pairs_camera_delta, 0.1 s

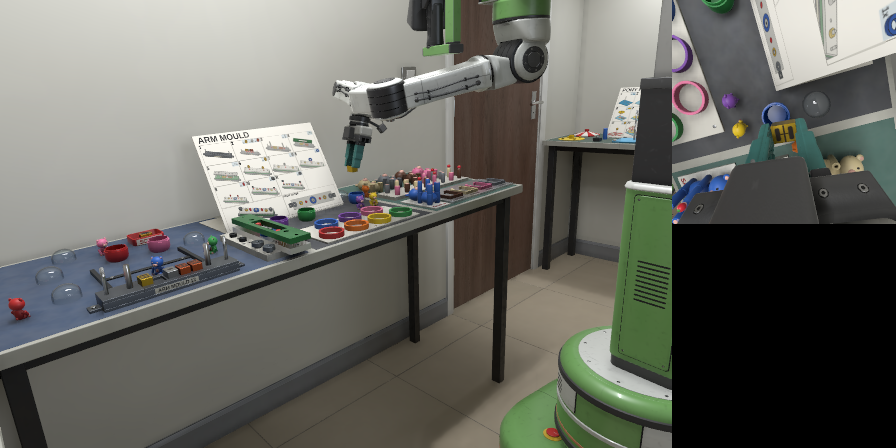R 54 -199 1567, -16 98 13, -56 -20 80, 29. Base. Camera 1171, -7 -96 -27

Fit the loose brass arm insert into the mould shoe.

position x=+11 y=+15 z=-50 rotation rx=-0.7 ry=-2.3 rz=-0.8 grip=-28 | base forward=+0 left=+0 turn_left=+0.0
